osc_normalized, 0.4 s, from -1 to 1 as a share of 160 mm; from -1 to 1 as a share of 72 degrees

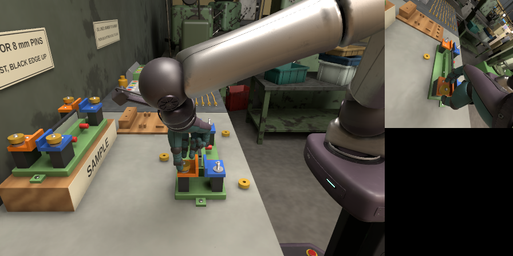R 508 74 105, 0 0 -100, -35 -94 0, 38, tips 14 22 124, 24 72 126, 6 77 126, -10 41 64, -22 40 58. Base. Camera 502 531 408, -3 -90 -44, -100 2 1

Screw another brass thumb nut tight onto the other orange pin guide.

[0.059, -0.146, 0.043, 0.000, 0.001, 0.403, 0.24, 0.000, 0.000, 0.000, 0.000, 0.000, 0.000, 0.001, -0.024, 0.000, 0.000, -0.006, 0.013, 0.002, -0.007, 0.013, 0.000, 0.000, 0.000]
